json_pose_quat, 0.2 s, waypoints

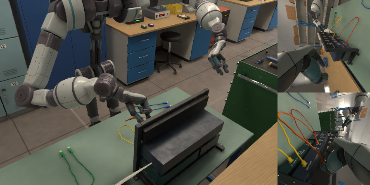R 640 -139 1020, 79 -1 -62, 0 100 -1, 0, tips 20 43 153, 24 72 155, 9 55 79. L 665 400 1124, 76 -3 -64, 0 100 -6, 12, tips 21 -35 153, 23 -81 155, 9 -54 93. Base. Camera 1205 -675 1710, -63 54 -57, 63 78 4
{"right": {"position": [0.640, -0.139, 1.020], "rotation": [0.437, -0.002, 0.900, -0.006], "gripper": 0.000, "thumb": [0.020, 0.043, 0.153], "index": [0.024, 0.072, 0.155], "middle": [0.009, 0.055, 0.079]}, "left": {"position": [0.665, 0.400, 1.124], "rotation": [0.421, -0.013, 0.907, -0.025], "gripper": 0.012, "thumb": [0.021, -0.035, 0.153], "index": [0.023, -0.081, 0.155], "middle": [0.009, -0.054, 0.093]}, "base": [0.000, 0.000, 0.000]}

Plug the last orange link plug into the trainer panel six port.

{"right": {"position": [0.645, -0.139, 1.019], "gripper": 0.001, "thumb": [0.024, 0.070, 0.143], "index": [0.029, 0.044, 0.143], "middle": [0.009, 0.055, 0.078]}, "left": {"position": [0.666, 0.400, 1.123], "index": [0.024, -0.082, 0.155]}}
